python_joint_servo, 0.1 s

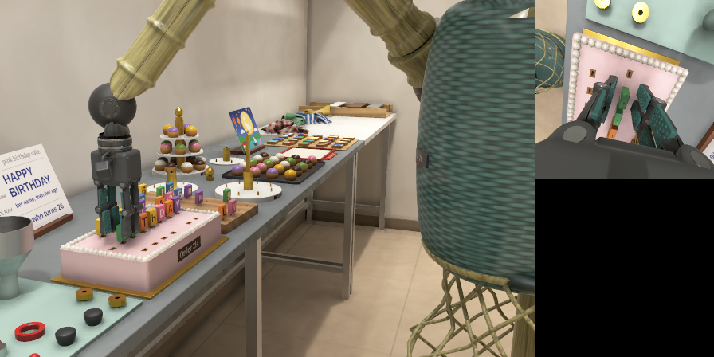R joints 135 -14 4 96 11 -38 118, 776 -63 109, 1 -1 -100, 92 -40 1, 34. Torso joints 654. Base. Camera 542 973 447, -5 -97 -23, -100 6 0
arm.servo_j([2.364, -0.248, 0.073, 1.682, 0.190, -0.663, 2.057])
arm.gripper.move(0.034)
torso.move(0.654)
base.move(0.000, 0.000, 0.000)

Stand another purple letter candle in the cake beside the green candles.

arm.servo_j([2.408, -0.215, 0.060, 1.709, 0.178, -0.684, 2.039])
